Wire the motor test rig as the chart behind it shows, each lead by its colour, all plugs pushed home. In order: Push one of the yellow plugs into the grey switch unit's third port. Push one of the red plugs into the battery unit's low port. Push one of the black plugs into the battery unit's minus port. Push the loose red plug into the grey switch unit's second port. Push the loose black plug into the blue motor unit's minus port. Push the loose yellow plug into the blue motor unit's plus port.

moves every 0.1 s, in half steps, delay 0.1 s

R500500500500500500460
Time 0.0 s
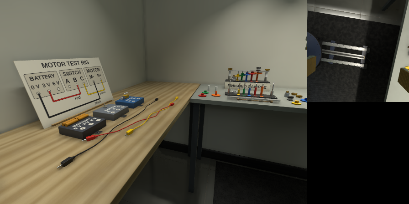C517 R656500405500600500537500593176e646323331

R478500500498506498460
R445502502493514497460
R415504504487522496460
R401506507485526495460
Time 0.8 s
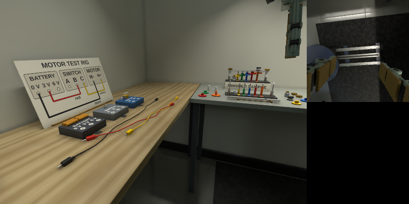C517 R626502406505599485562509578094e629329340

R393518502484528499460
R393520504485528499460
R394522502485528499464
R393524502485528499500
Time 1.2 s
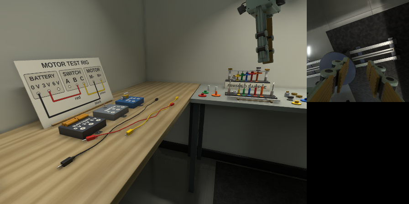C517 R603505407505596473577514562036e615337349

R394526502485528499500
R393526502486528501500
R393530502486528501500
R394530502485528499500
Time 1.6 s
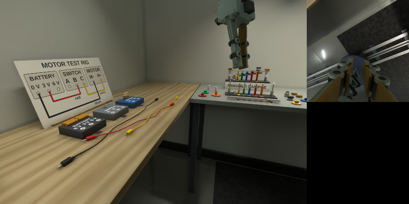C517 R580511407502593463588516544022e603347357

R394530502485530499500
R395530504485530499500
R395530504486530501500
R395532504486530501500
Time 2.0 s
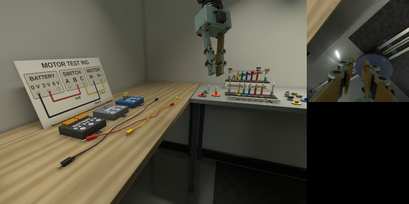C517 R558517407497588453596515523022e591360365

R397532503486530501500
R395532504486530501500
R395532504485530499500
R395532506485532499500
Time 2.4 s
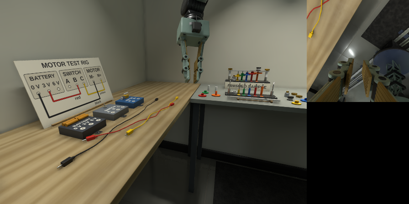C517 R536523408490583445599513501022e580374371

R413526504488526500500
R443516503493518503500
R472508503497512505500
hold
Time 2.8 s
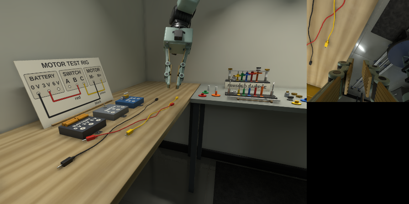C517 R520528408484579440599509486022e572387375

R500500502
hold
hold
R487504496498504500500
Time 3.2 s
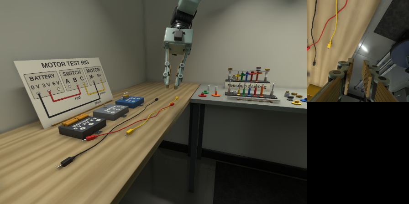C517 R519528408481578441598511484022e573387375

R467512488496508499500
R445524478493512497500
R429534471491514498500
R425542469492516500500
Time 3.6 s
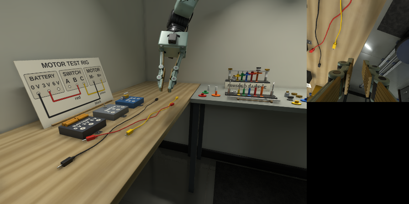C517 R511531405479577439597508477022e569390375

R423546472492516500500
R425550471492518500500
R427552471494518499500
R433558468492518500500
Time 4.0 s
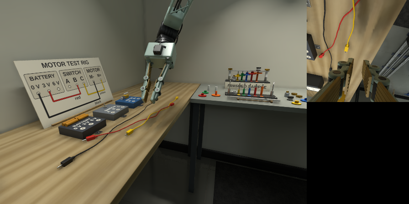C517 R494541399474573437594504466022e561399375

R439560467492520500500
R454556470494518499500
R475536478496514501500
R490518490498510500500
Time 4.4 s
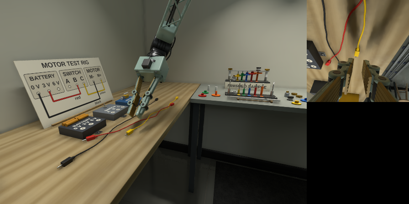C517 R483553392468570436590500456022e553409375

hold
R500500500
hold
hold
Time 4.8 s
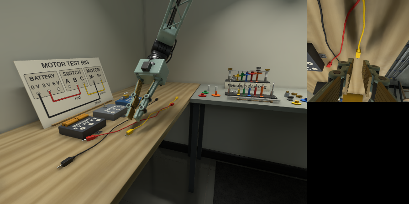C517 R482554391466570437588500453022e553410375

R498508498
R495520493
R491532487
R491534487
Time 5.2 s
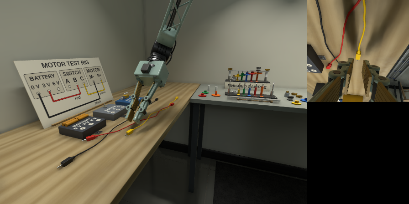C517 R482557390466570437588500453022e553411375

R492530489
R494526491
R497518493
R497510494
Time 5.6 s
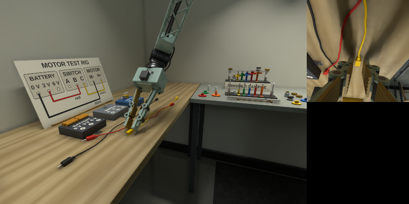C517 R480563388466569436588500453022e550416376

R498504498
R500502500
hold
hold
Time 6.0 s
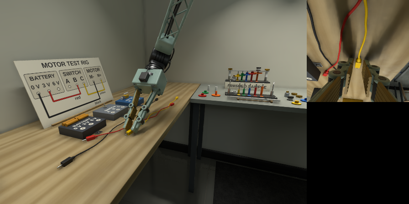C517 R480564388466570437588500453022e550416376

R500500500500500500478
hold
hold
hold
hold
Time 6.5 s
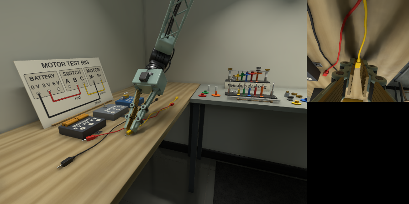C517 R480564388466570437588500453012e550416376

hold
hold
R500490500506500499500
R498476498513496495500
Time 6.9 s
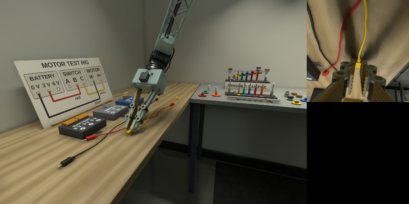C517 R480564388466570437588500453012e550416376

R496458499523492492500
R491446504532490488500
R489438508536488487500
R488438510538486485500
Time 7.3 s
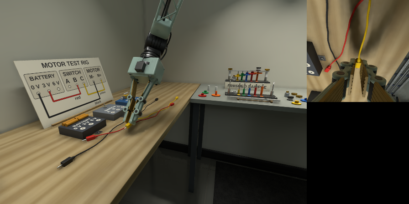C517 R479555388472581449590504457012e548402369

R487444517536484485500
R486448521536484485500
R484452525536484487500
R481454530538484487500
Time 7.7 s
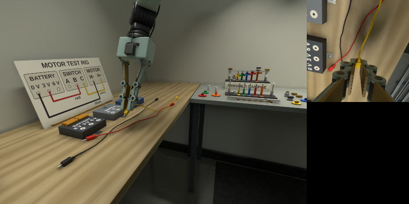C517 R476544392484594469595505468012e543383355

R480458536539484489500
R481464538539482489500
R482468544537482489500
R480472546537482489500
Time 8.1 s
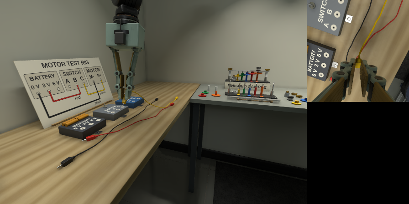C517 R472535400493599492598505482012e539373344

R479476553537482491500
R478482555539480493500
R479490559538480495500
R481498559538480495500
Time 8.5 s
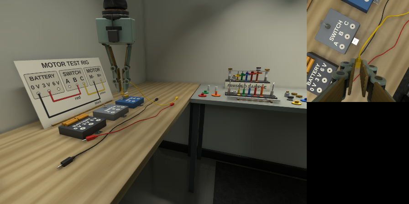C517 R468531411498599516600502496012e535370337

R483504560538480497500
R483510558536478499500
R485516552533480500500
R488520543529482503500
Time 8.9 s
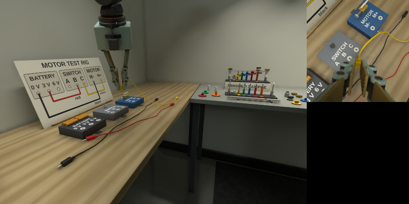C517 R465532423496592538599499512012e532371334

R492520534525484503500
R495520527521486504500
R496522523517488503500
R496524519515490503500
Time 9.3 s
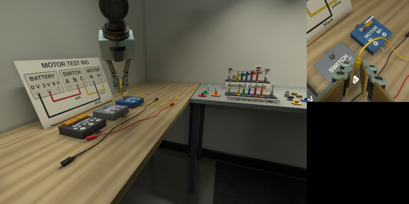C517 R463536430490585552597498522012e530374335

R499524515515492503500
R498522511513492504500
R500522510513492504500
R500524508511492506500
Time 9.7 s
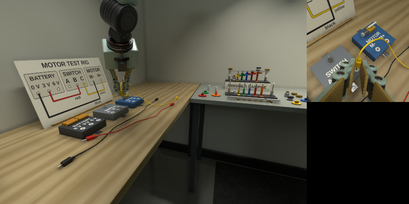C517 R463541433484580558596498528012e528378337

R499528506511492506500
R500532502511490506500
R500528502511492506500
R502520500507494505500
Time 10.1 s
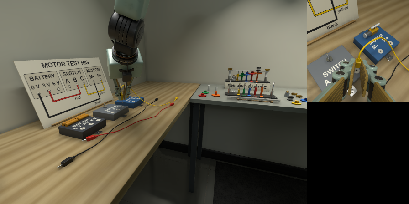C517 R463547434478574563594499534012e527383339

R500510500
hold
R500500500500500500500
hold
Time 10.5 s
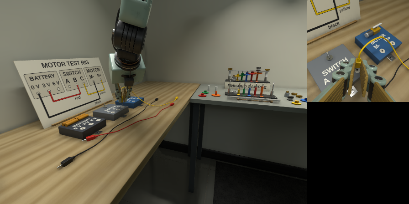C517 R463549434475572565593500536012e527385341

hold
hold
R500510502502500500500
R500518502
R500520502502500500500
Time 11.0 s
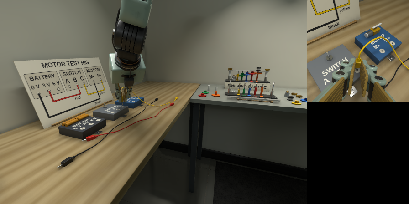C517 R464550434475572565593500536012e526386341

R502514500
R500514498
R500518500
R500518500
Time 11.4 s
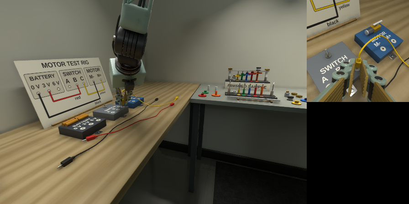C517 R464553434475571566593499536012e525389342

R500520500
R500522500
R500526500
R500522500
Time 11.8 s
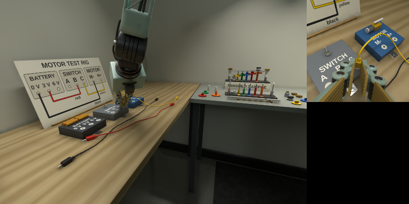C517 R464556434475571566593499536012e524391342

R500522500
R500524500
R500522500
R500516500
R500510500
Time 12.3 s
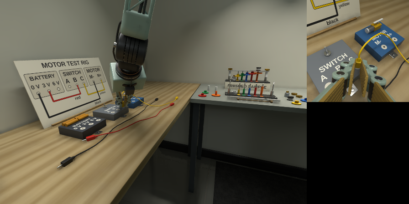C517 R464556434475570567593499536012e524391342

R500506500
R500504500
hold
hold
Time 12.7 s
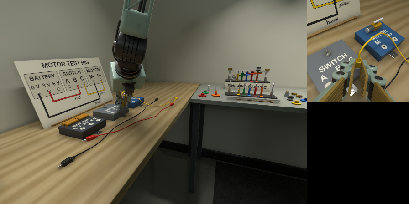C517 R464556434475571566593499536012e524391342

R500504500498500498510
hold
hold
hold
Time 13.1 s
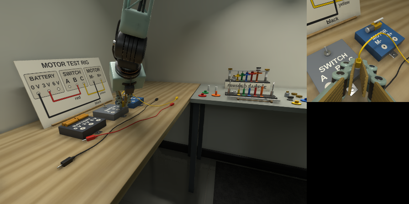C517 R464556434476571566593499536016e524391342

hold
hold
R503492493
R508476478
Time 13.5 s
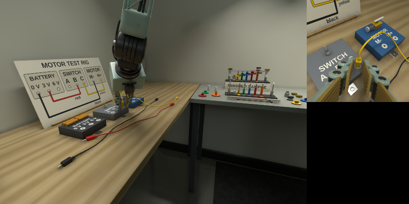C517 R464556434476572565593499536022e524391342

R509462474498504500500
R506460478492510501500
R503464483486516503500
R503462481482520503500
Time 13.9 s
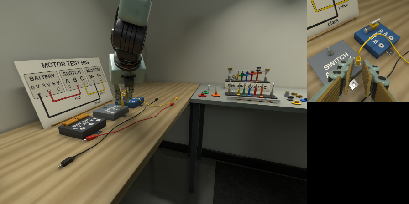C517 R465549429477573564595501532022e526384339

R500460478480522504500
R497466476480520504500
R497470474483518505500
R497476472485518505500
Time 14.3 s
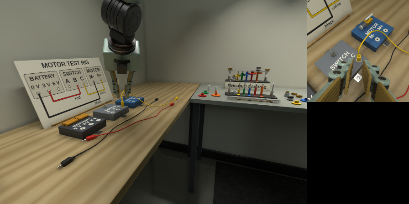C517 R465541424483581557598508517022e528375334

R496480470484518503500
R496480468484518503500
R496482466482518503500
R495484462482520503500
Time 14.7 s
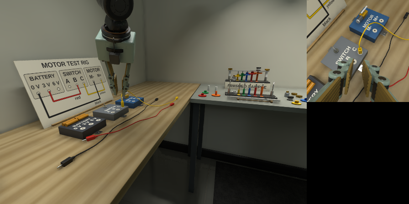C517 R464536418488586550599512503022e529370330

R492488457481522506500
R491488451479524506500
R490492447477526506500
R489500441473528507500
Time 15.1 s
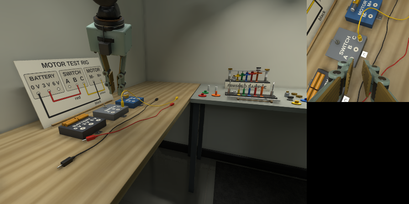C517 R462533409491591540597516484022e529367327

R486508439473530507500
R486512439473530507500
R486520439473528507500
R485524444473528507500
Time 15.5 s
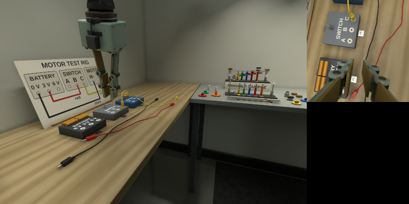C517 R459535396493597525591516461022e528366325

R486530448471528508500
R487536452471528508500
R488542459471530510500
R487550464473530509500
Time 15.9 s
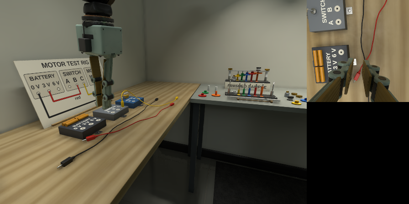C517 R456541385491599508579512440022e527370327

R488556470473528509500
R489560476473528509500
R493554485475526509500
R495540493483518505500
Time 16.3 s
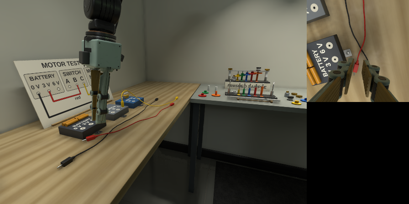C517 R453552379486599493564504424022e525379333

R499522496491508504500
hold
hold
hold
